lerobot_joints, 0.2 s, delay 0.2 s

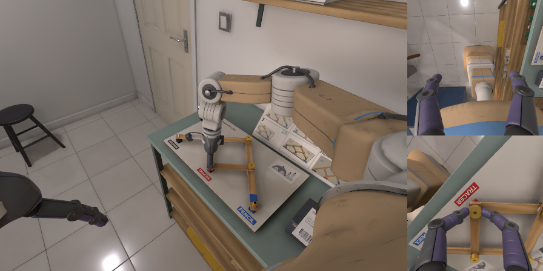R joints 75 42 -88 68 -78 -8 161, 433 -387 66, 0 0 -100, 69 -72 0, 20, tips 0 -18 145, 0 18 146. L joints 127 2 -90 105 -81 36 -74, 284 48 350, -1 0 -100, 0 -100 0, 126, tips 0 75 146, 0 -74 147. Torso joints 585. Base. Head -40 42. Camera 82 -56 641, 57 -48 -67, -64 -77 0
{"right_j1.pos": 75.0, "right_j2.pos": 42.3, "right_j3.pos": -87.6, "right_j4.pos": 68.3, "right_j5.pos": -78.2, "right_j6.pos": -7.6, "right_j7.pos": 161.1, "right_grip.pos": 16, "right_thumb_x.pos": 0.0, "right_thumb_y.pos": -18.4, "right_thumb_z.pos": 145.2, "right_index_x.pos": 0.0, "right_index_y.pos": 17.8, "right_index_z.pos": 145.9, "left_j1.pos": 127.1, "left_j2.pos": 1.6, "left_j3.pos": -89.6, "left_j4.pos": 104.6, "left_j5.pos": -80.9, "left_j6.pos": 36.0, "left_j7.pos": -73.8, "left_grip.pos": 100, "left_thumb_x.pos": 0.0, "left_thumb_y.pos": 74.5, "left_thumb_z.pos": 146.0, "left_index_x.pos": 0.0, "left_index_y.pos": -74.0, "left_index_z.pos": 146.6, "t1.pos": 584.6, "forward.pos": 0.0, "left.pos": 0.0, "turn_left.pos": 0.0, "pan.pos": -40.1, "tilt.pos": 42.1}

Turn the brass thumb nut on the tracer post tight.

{"right_j1.pos": 75.1, "right_j2.pos": 42.4, "right_j3.pos": -87.6, "right_j4.pos": 68.5, "right_j5.pos": -78.2, "right_j6.pos": -7.6, "right_j7.pos": 160.9, "right_grip.pos": 19, "right_thumb_x.pos": 0.0, "right_thumb_y.pos": -21.5, "right_thumb_z.pos": 145.3, "right_index_x.pos": 0.0, "right_index_y.pos": 21.4, "right_index_z.pos": 146.1, "left_j1.pos": 127.1, "left_j2.pos": 1.7, "left_j3.pos": -89.5, "left_j4.pos": 104.7, "left_j5.pos": -81.0, "left_j6.pos": 36.0, "left_j7.pos": -73.8, "left_grip.pos": 100, "left_thumb_x.pos": 0.0, "left_thumb_y.pos": 74.6, "left_thumb_z.pos": 146.0, "left_index_x.pos": 0.0, "left_index_y.pos": -74.0, "left_index_z.pos": 146.6, "t1.pos": 584.5, "forward.pos": 0.0, "left.pos": 0.0, "turn_left.pos": 0.0, "pan.pos": -40.0, "tilt.pos": 42.1}
